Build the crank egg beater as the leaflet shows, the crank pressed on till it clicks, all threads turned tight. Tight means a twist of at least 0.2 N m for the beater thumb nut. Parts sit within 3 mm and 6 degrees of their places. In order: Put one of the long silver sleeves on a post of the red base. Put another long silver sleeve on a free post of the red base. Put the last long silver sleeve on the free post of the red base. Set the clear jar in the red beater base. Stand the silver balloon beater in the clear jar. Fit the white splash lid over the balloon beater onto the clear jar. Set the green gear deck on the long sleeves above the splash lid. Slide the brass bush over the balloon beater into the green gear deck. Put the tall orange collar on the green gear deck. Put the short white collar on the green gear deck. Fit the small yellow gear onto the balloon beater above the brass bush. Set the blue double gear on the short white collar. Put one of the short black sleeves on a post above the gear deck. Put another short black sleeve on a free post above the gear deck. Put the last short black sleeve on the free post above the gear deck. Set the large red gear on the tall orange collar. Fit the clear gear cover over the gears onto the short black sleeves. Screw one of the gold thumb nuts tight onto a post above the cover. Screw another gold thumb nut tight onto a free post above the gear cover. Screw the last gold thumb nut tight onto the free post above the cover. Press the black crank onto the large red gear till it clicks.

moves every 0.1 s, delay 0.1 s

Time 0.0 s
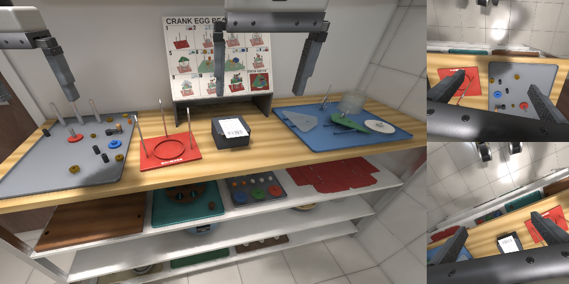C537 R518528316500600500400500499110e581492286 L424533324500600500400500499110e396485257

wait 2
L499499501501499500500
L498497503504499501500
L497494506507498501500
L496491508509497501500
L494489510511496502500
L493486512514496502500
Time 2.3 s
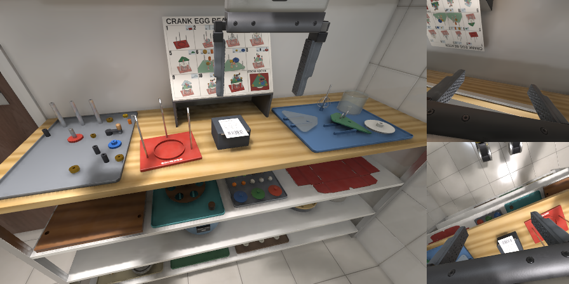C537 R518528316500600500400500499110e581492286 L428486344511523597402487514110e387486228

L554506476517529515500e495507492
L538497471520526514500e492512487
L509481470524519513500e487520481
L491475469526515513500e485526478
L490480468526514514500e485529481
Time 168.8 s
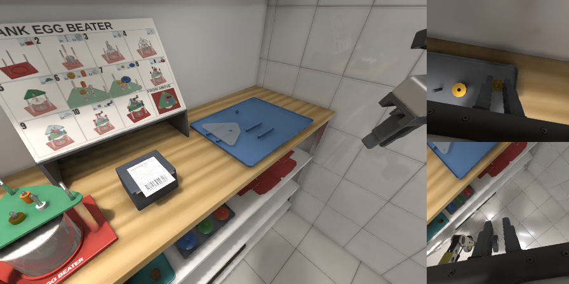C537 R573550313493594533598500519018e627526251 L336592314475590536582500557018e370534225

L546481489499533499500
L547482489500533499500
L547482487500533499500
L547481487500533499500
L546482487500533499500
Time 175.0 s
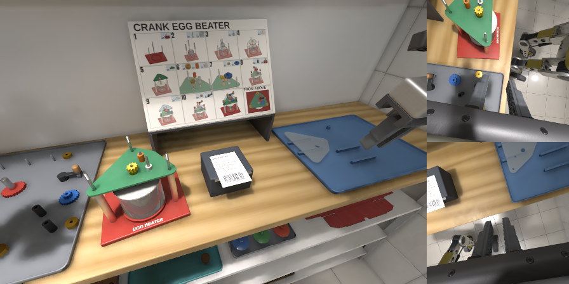C537 R573551313493594533598500519018e627525251 L419551290543590509520500402031e370532226

B500500538
R501500499 B500500525
B500500511
R501500499 L501500501
hold
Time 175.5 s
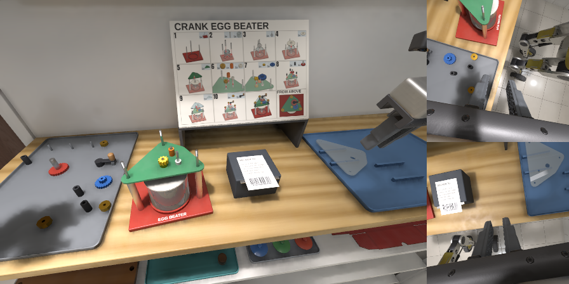C537 R573551313494594533598500519018e627526250 L419551290543590509520500402031e370532226

hold
hold
L501506508500500501506
L502513518
L502520528499499502500
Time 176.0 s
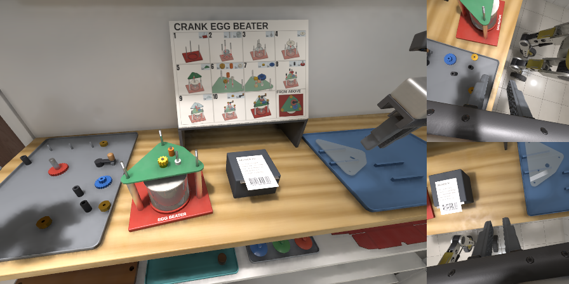C537 R573551313493594533598500519018e627526250 L419551292543590509520500402037e370532227

L502525535499498503500
L504528540500498504500
L504530542500499504500
L504530542500499504500
L503530543500498503500
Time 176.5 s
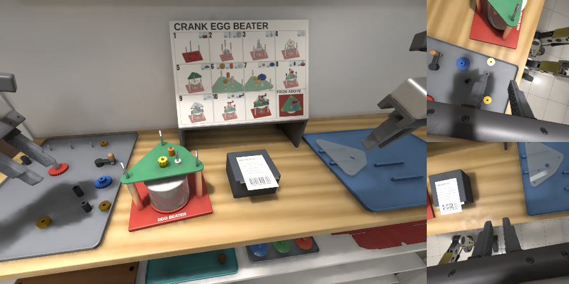C537 R573551313493594533598500519018e627526250 L421565310538592508522499402037e371532242

L503530543500498503500
L503530542500498504500e513503536
L503530538500498504500e514503533
L503528532500499503500
L501524519
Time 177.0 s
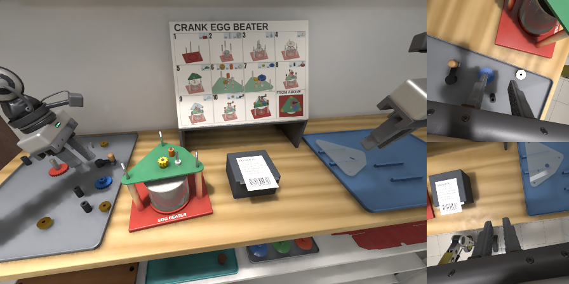C537 R573551313493594533598500519018e627526250 L423582332532595507525499403037e378534262

L500518508
L500510501
L500503500
hold
hold
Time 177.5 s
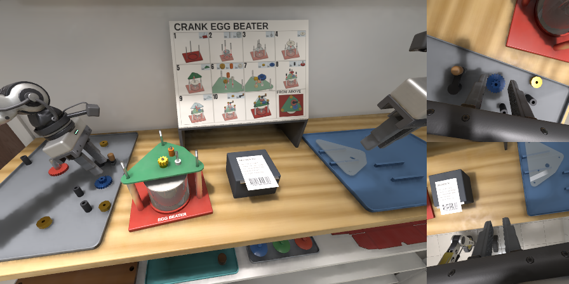C537 R573551313493594533598500519018e627526250 L424589337530595507525500403037e381536266

hold
L497506498500499501500
L495513497
L495519497
L498521499
L500519500
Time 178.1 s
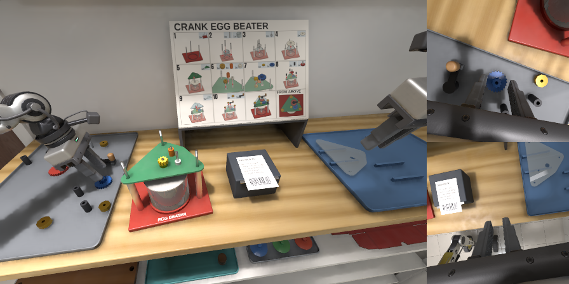C537 R573551313493594533598500519018e627526250 L422596337529595508526500403037e380538265

L500516500
L500509500
hold
hold
L500500500500500500463
hold
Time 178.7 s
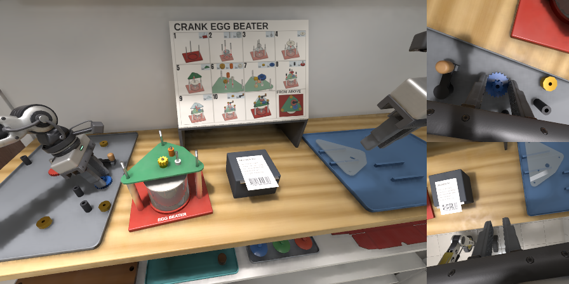C537 R573551313493594533598500519018e627526250 L422601337529595508526500403037e380540265

hold
hold
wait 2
L500491500
L501481499
L505471494500502500500
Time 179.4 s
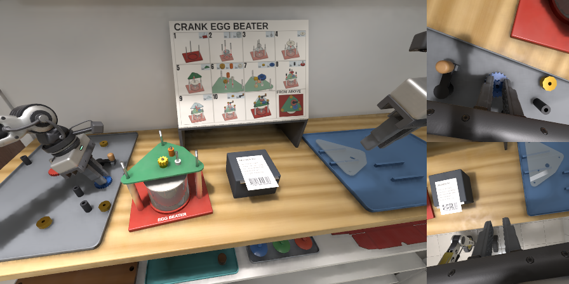C537 R573551313493594533598500519018e627526250 L422600337530595508526500403016e380539265

L511465489500505500500
L517462484500508500500
L521462481500510500500
Re500500500 L525463481500511500500e501486502
L530464483499511500500
